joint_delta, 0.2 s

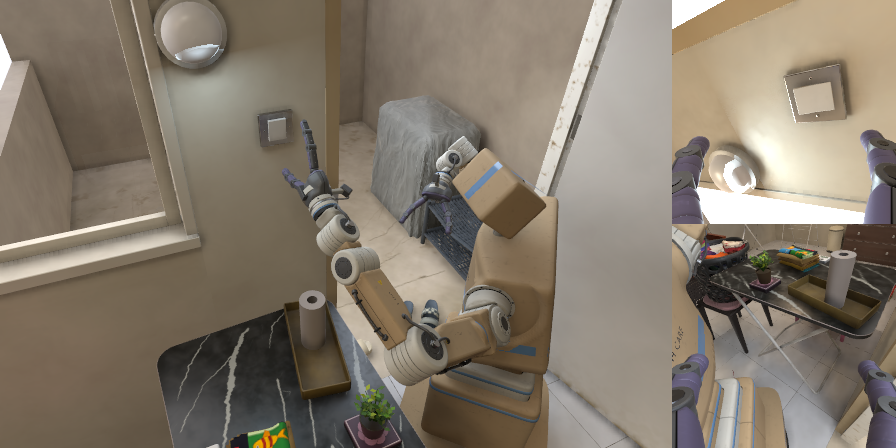R joints 90 52 -28 145 -61 25 -145, 288 -80 887, 6 88 -47, 99 -13 -10, 126, tips 0 -74 146, 0 74 147. L joints -29 121 76 92 -3 7 108, 551 250 1246, 69 -62 36, 40 -9 -91, 126, tips 0 75 146, 0 -74 147. Torso joints 193. Camera 123 1077 1742, 29 -74 -60, -93 -38 1

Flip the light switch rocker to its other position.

done
